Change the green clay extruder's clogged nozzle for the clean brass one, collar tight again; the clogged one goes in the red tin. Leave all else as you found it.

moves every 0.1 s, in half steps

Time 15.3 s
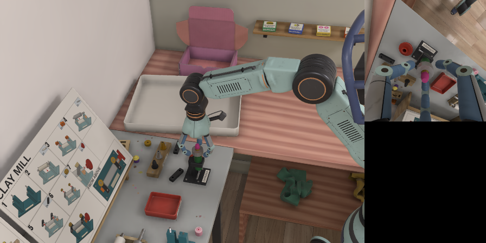C541 R498768517500600500479500402049t500467646i529516647m472517647e576680487

R500500500500610500500
R500500500498610499500
R500500500498610499500
R500500500500608500500
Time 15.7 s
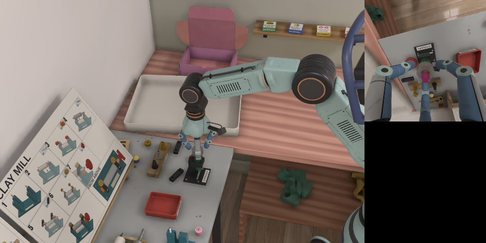C541 R498768517500600500408500460049t500467646i529516647m472517647e575680487

R500500500500610500500
R500500500499610502500
R500502500499610502500
R500500500500610500500
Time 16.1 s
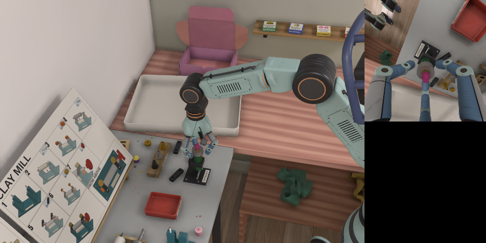C541 R498768517500600500409500541049t500467646i529516647m472517647e576680487

R500500500500610500500
R500500500500610500500
R500500500499608502500
R500500500499610502500
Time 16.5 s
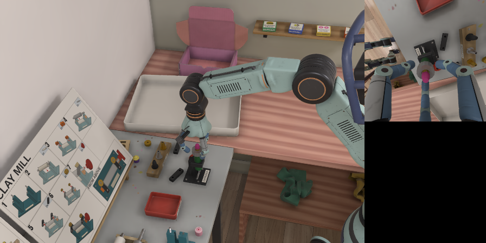C541 R498768517500600500470500595049t500467646i529516647m472517647e576680487

R502500501500608500500
R500500500500610500500
R500500500500608500500
R500500500500610500500
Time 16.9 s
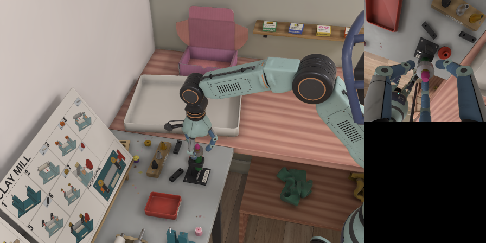C541 R498768517500600500550500586049t500467646i529516647m472517647e576680487

R500500500499612502500
R500500500499610502500
R500498500500608500500t500504500i495498500m504497500
R500500500500608500500
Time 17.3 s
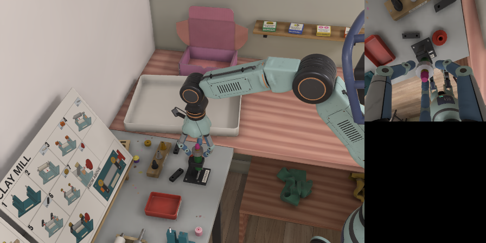C541 R498768517500600500598500521045t500469646i527515647m473515647e576680487

R500500500500602500500t500504500i495498500m504497500
R500500500500564500500t500504500i495497500m504497500
R500500500500522500500t500504500i496497500m504498500
Rt500504500i496497500m505498500
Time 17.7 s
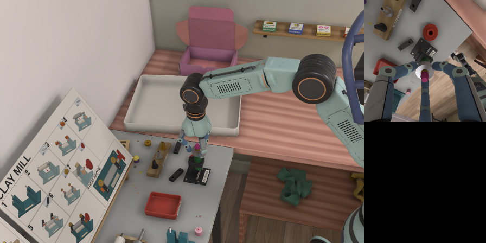C541 R498768517500600500598500481036t500473647i522513647m477513647e576680487

R500500500t500501500i499499500m501500500
Rt500513495i484491492m516491492
Rt500525488i470482480m530482480
R500502500t500533480i461478468m538478469
Rt500532481i463478470m537478471
hold
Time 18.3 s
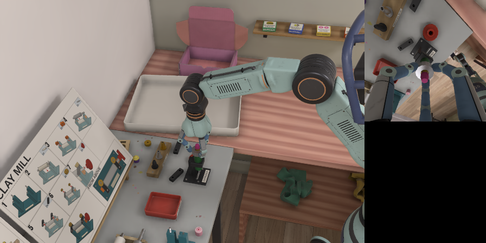C541 R498769517500600500598500482031t500476645i519513646m481513645e575680487

R500500500t500531482m535477472
Ri465477471
hold
R500500500500476500500
R500500500500430500500
R500500500500400500500
